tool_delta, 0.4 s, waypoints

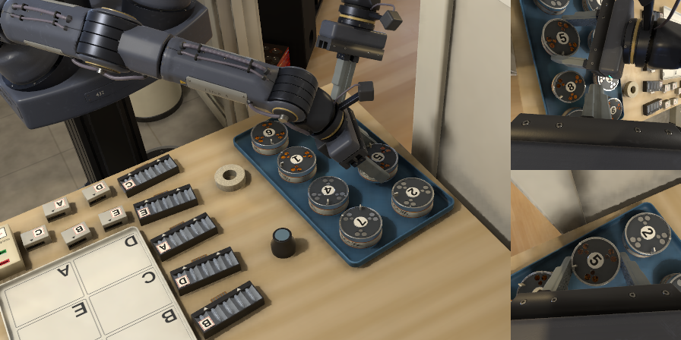R 112 908 903, 60 80 8, 13 0 -99, 69. L 56 821 984, -31 80 -52, -83 -49 -26, 0. Camera 1749, -8 71 70, 99 11 0

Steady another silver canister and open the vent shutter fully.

R492500509500501500512 L502498504504501507501
